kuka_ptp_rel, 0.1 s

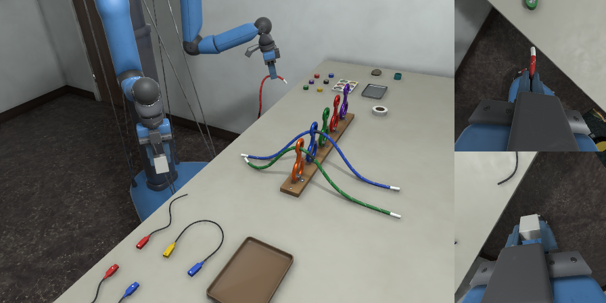R joints 33 -4 115 -1 -107 10, 360 -399 833, 5 -5 -100, -68 -73 0, 39. L joints 22 -12 122 -2 -98 8, 372 343 832, 18 11 -98, 50 -86 0, 8. Torso joints 675. Base. Camera 1044 -989 1442, -48 67 -56, 83 55 -6

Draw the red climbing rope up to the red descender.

R: PTP_REL {A1 0.03, A2 -0.14, A3 0.25, A4 0.01, A5 -0.04, A6 -0.03}
R: GRIP(1.2)
L: PTP_REL {A1 0.16, A2 -0.12, A3 0.14, A4 0.08, A5 0.02, A6 -0.13}
L: GRIP(0.0)
SET_base({forward 16.5, left 0.9, turn_left 0.00})
